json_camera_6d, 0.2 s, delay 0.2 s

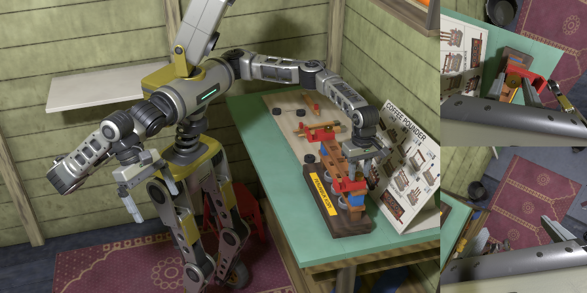R -153 137 1131, 39 88 28, -62 48 -62, 110. L 431 86 1465, 7 82 57, -96 21 -19, 38. Base. Camera 1162, -7 -82 -57
{"right": {"position": [-0.153, 0.137, 1.131], "rotation": [0.679, -0.069, -0.731, -0.621, 0.477, -0.622], "gripper": 0.110}, "left": {"position": [0.431, 0.086, 1.465], "rotation": [0.276, 0.531, -0.801, -0.959, 0.211, -0.191], "gripper": 0.038}, "base": [0.000, 0.000, 0.000]}

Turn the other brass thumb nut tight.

{"right": {"position": [-0.152, 0.137, 1.131], "rotation": [0.680, -0.067, -0.730, -0.622, 0.476, -0.622], "gripper": 0.110}, "left": {"position": [0.431, 0.086, 1.466], "rotation": [0.918, 0.171, -0.359, -0.392, 0.542, -0.744], "gripper": 0.038}, "base": [0.000, 0.000, 0.000]}
